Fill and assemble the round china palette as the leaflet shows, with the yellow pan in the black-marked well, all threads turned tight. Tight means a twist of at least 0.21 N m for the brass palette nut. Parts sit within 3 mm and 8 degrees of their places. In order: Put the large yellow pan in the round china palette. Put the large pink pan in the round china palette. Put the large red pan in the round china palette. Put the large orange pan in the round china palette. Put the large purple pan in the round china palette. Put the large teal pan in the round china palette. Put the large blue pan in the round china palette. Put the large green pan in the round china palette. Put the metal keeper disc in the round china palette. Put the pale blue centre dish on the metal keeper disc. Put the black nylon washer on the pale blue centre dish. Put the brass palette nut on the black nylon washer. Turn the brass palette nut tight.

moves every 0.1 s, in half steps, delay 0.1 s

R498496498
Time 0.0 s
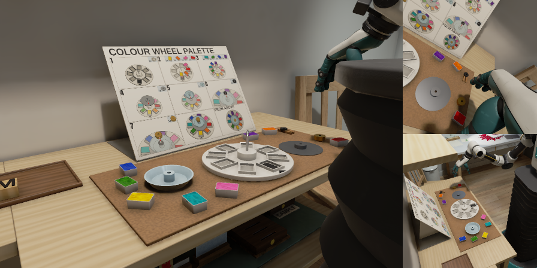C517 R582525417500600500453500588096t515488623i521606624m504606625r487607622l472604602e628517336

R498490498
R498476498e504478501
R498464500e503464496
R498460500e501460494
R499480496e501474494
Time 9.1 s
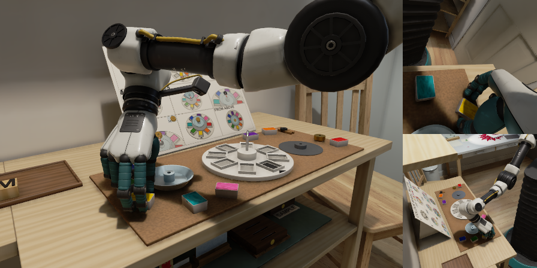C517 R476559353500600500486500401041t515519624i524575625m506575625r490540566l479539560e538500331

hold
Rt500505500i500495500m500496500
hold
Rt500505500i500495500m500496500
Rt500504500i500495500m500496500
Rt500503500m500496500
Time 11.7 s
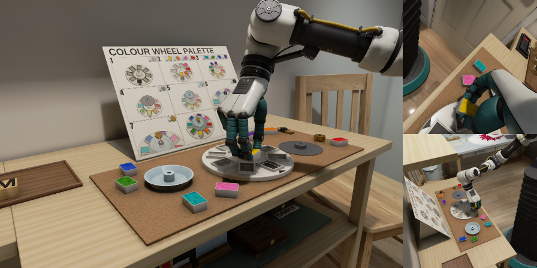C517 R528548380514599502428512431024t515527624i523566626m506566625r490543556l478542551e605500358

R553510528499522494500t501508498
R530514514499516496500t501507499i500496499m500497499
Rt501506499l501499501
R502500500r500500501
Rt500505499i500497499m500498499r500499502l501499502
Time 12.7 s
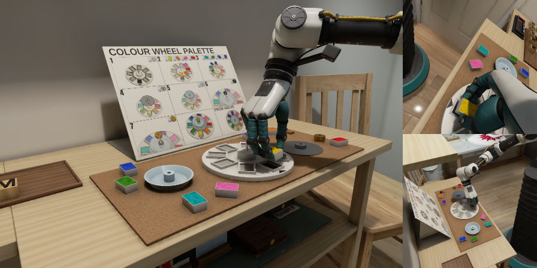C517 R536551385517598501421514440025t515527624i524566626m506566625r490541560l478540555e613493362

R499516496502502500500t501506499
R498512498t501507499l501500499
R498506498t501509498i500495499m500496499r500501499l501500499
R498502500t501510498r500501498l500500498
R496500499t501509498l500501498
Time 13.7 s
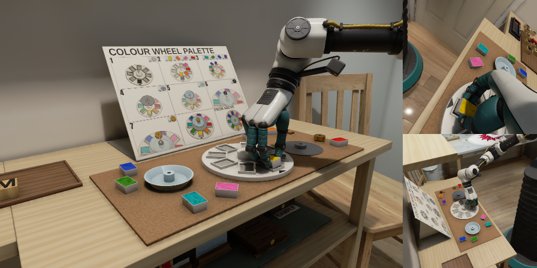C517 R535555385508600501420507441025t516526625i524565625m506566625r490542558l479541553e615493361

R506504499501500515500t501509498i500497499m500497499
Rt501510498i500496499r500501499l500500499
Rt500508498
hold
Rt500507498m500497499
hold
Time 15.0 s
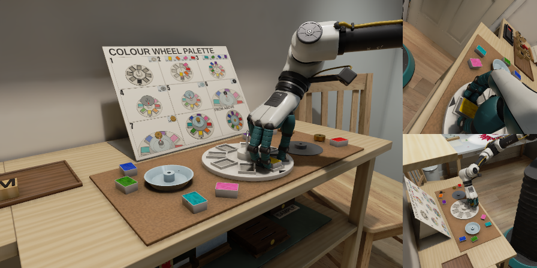C517 R536556385500600502419501441040t515519625i524574626m506574625r490542559l478540554e621487362

Rl500500503
Rl500500502
Rr500500502
Rt500501500l500500501
R500498498m501500500l500500501
R500490498
R498478498
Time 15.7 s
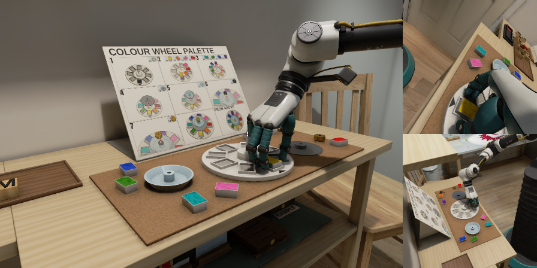C517 R536556385500600501419501441047t515516625i524577625m506578625r490541566l478540558e621487363

R493466494500504500500
R486464487498512500500l501499501
R475470474498522500500
R457482460500536500500
R444490447500548500500
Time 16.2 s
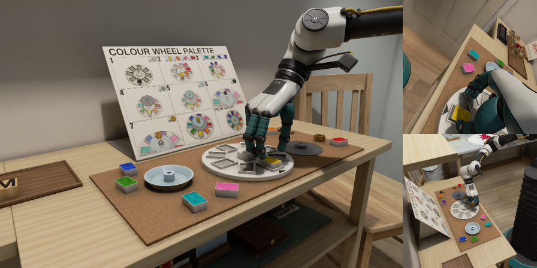C517 R533549381500600501413501450047t515516625i524577625m507578625r490541566l479539559e624484364

R435492441500554500500
R433494441500556502500
R436498444500554502500
R441500449500550500500
R453508459500544498500
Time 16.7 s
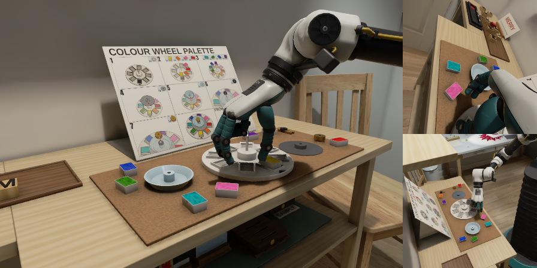C517 R519548369500600500400500491047t515516625i524578625m507578625r490541566l479539559e616507343

R466514468500536498500
R481514482500522500500
R493504492502508500500
hold
hold
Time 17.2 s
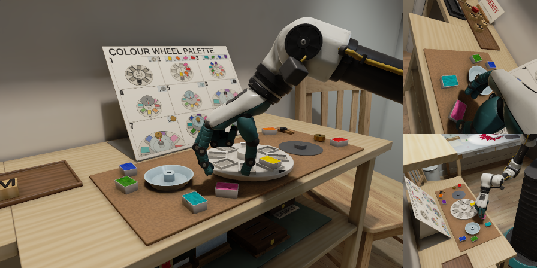C517 R511550362500600500401500517047t515516625i524578625m507578625r490541566l479539559e602520322

R498518500t500497500i500503500m500503500
R498538500
R500542500
R500530498
R498516498
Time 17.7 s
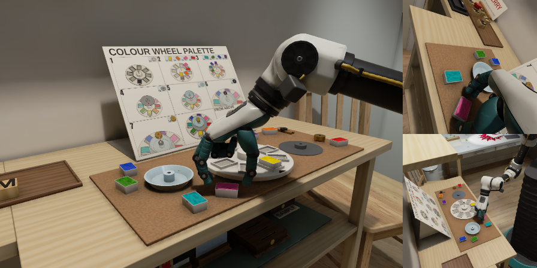C517 R511557362500600500401500517052t515513625i524580625m507581625r490541566l479539559e602521320

hold
R498498500
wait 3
Rt500506500i500495500m500495500
hold
Ri500495500m500495500
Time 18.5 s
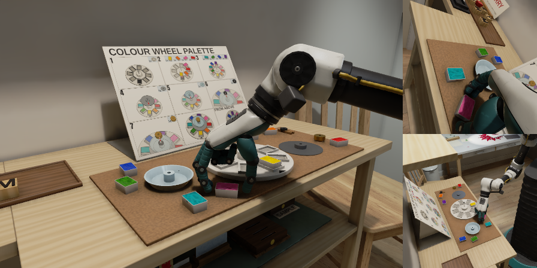C517 R511559362500600500401500517051t515514625i524579625m507580625r490541566l479539559e602521319

Rt500505500i500495500m500495500
Rt500504499i500497500m500498500
Rt501517496i499491498m499492498r500500498l500500498
Rt502526492i499487497m499488496r500500497
Rt502522494i499488497l501500497
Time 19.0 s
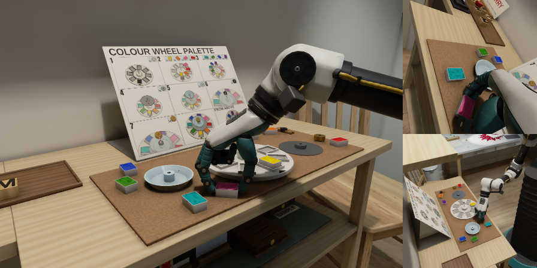C517 R511559362500600500401500517037t515522624i524573625m506573625r490541565l479539559e602521319

R498484498t502520495m500489497r500500497
R498458498t501517496i499490498m500491498r500500497l501501497
R500438502500504500500t501515497i499492499m500493499
R503434507498514500500t501512498i499494499m500495499r500500497l500500498
R508438522496526499500t501508498i499495499l500500498
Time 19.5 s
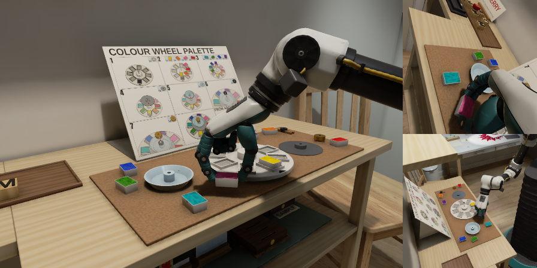C517 R511550363500600500402500519035t515522624i524572625m506573625r491540561l479540554e603520322

R513440546496542499500t500506499i500496499m500497499r499501497l500500498
R520450570495554497500t500504499i500497499m500498499l500501499
R526464587492562498500t500506499m500497499
R530476598494564499500t501508499i499496500r500502499l500501500
R533480603494566501500t501512498i499494500m499495499l500501499
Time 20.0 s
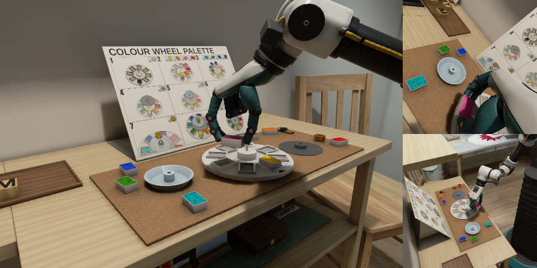C517 R516539379500600495419503558037t515521624i524572625m507573625r490541558l479541552e607513339

R533480603494566501500t501514497i499493499m499494498
R532478601493566503500i499492498m500493498r500501499
R532484601495566503500t501510499i500494499m500495499
R532494599495566503500t501509499
R528520582495564503500i500495499
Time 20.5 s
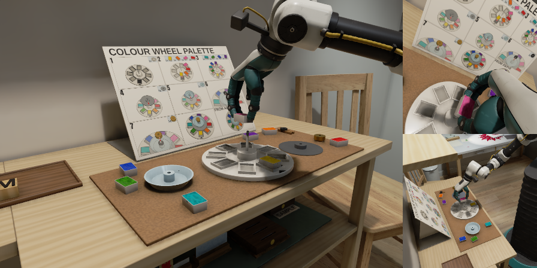C517 R524535403494599490459506591036t515522624i523572625m506572625r490543556l478541551e609504352

R519554555495562505500t500507499i499496499m500497499
R511574527497554503500t500506499i499497499m500498499r500499501
R505568507499544504500t500504499r500499502l501499502
R498546498500528502500i500498500m500498500r500499503l501499503
R499522494500512500500t500506499i500497500r500499503
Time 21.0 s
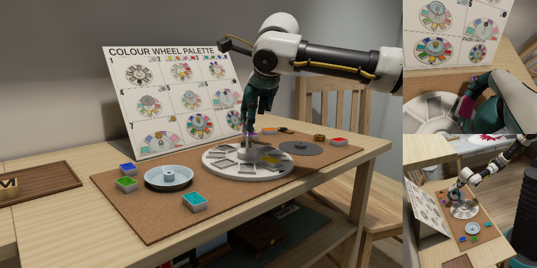C517 R528547417486599491508510599037t515521625i523572625m506573625r490542557l478541552e599509348

R499504496t501510498i500495499m500496499r500500501l500500501
Rt501511498m500495498r500500498l500501499
Rt501509498l500501498
R498502498502502500500t501508499m500496499r499501498
R498512498502504498500t501509498r499501498l500500498
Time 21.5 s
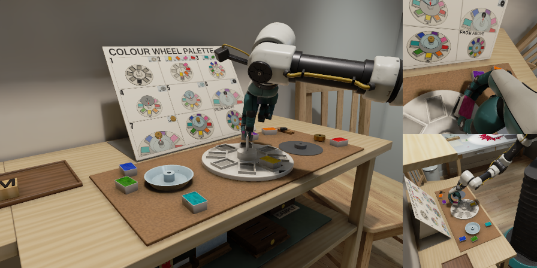C517 R528550416485599492513510599036t515521624i524572625m507572625r490542558l478541553e597511346

R500516498501502496500t501511498
R500514500
R500508500m500495499
R500504498l500501500
R502502498
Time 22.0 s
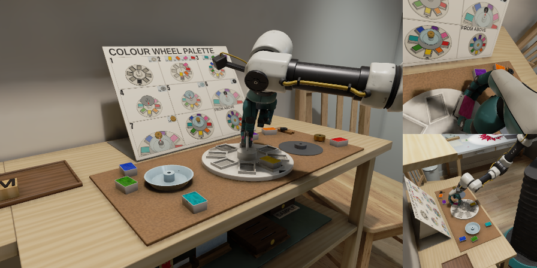C517 R528554417487599493515509598036t515521624i524572625m507572625r490543556l478541551e595512345

R506500501
R504498501503502495500
R498500498507502487500t501509499
R493502494510500482500
R491506494511500478500
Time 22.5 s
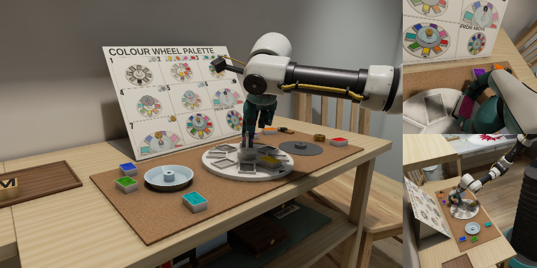C517 R529555417492600496516505599036t515521624i524572625m507572625r489543556l478542551e590514342

R493504494510500484500i499496500m499497499
R495500495506500491500t500508499i499497500
Rt500507499r500500501l501499501
R500498498t500505499m500497499
Rt500501500i500499500m500499500r500499503l501499502
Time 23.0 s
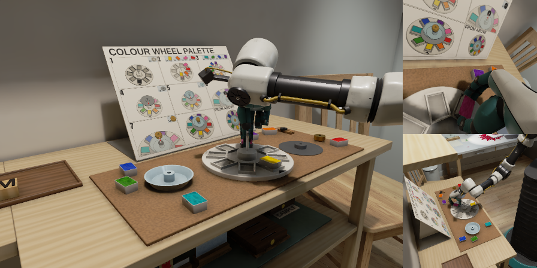C517 R528556416502600501516498599036t515521624i523572626m506573625r489543556l478542551e585515339

Rr500500501l500500501
Rt500501500i500501500m499500500r500500499l500501499
Rt500499500i500502500m500502500
Rt500497500i500504500m500504500
Rt500494500i500505500m500506500r500499502l500499501
Rt500495500m500504500r500499504l500498503
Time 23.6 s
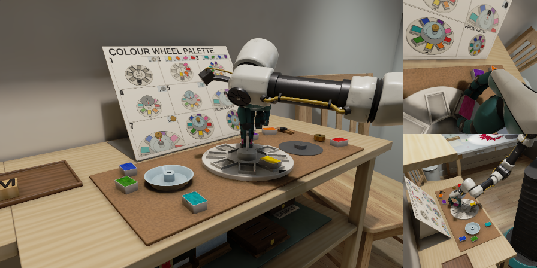C517 R528556416502600501516499599043t515518625i523576626m506576625r490542557l478542552e585515339

Rt500498500l501498505
Rl501500504
Rr500500502l500500503
Rr500500502l500500502
R500490498r500500502
R500476498r500500502l501500501
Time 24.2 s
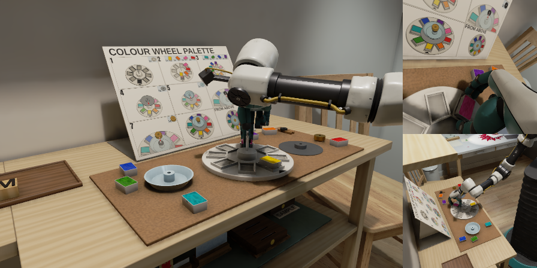C517 R528556416502600501516499599049t515515625i523578626m506579625r490541562l478540557e585515339

R510466500500504500500r500500502l501500501
R526460503500512500500
R552468507500524500500r500500501l500499501
R581478513500536500500r500499501
R601490517500544502500
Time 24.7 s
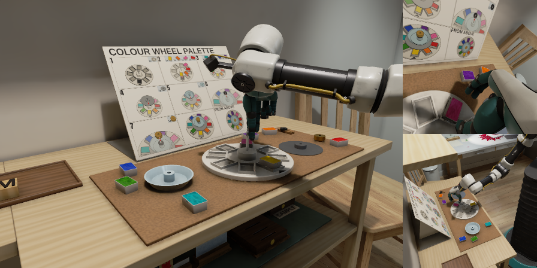C517 R533549417502600501524498597049t515515625i523578626m506579625r490541565l479540559e590513343

R608492519500546502500r500499501
R607494516500546500500
R605494516498548500500
R606494518498548500500
R606492518500548500500
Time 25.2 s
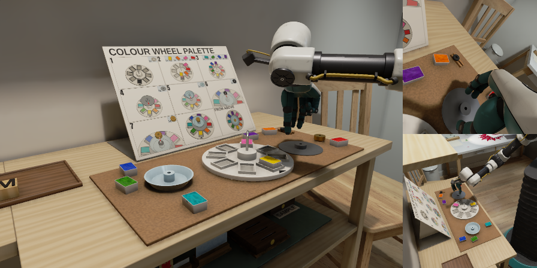C517 R560548422501600500561499580049t515515625i523578626m506579625r490540566l478539560e609503353

R605494518500546500500
R603496518500546500500
R587502514500542500500
R563510509500534500500
R538512504500522500500
